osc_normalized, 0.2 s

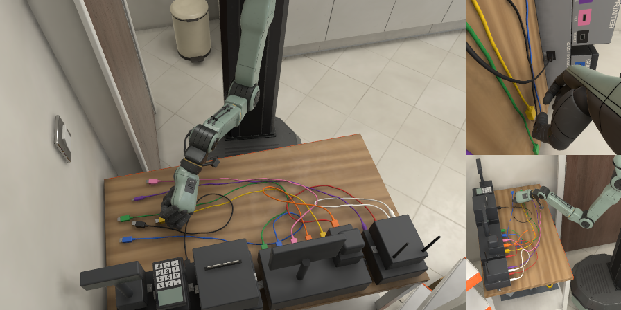R 646 -351 35, 15 -72 -68, 99 13 8, 9, tips 22 37 128, 24 77 131, 8 53 90, -13 48 79. Base. Camera 1149 -178 1108, -55 4 -84, 9 100 -2

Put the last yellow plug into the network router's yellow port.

[0.011, -0.047, -0.091, 0.000, 0.000, 0.000, 0.85, 0.000, 0.000, 0.000, 0.000, 0.000, 0.000, 0.000, 0.000, 0.000, 0.000, 0.000, 0.000, 0.000, 0.000, 0.000]
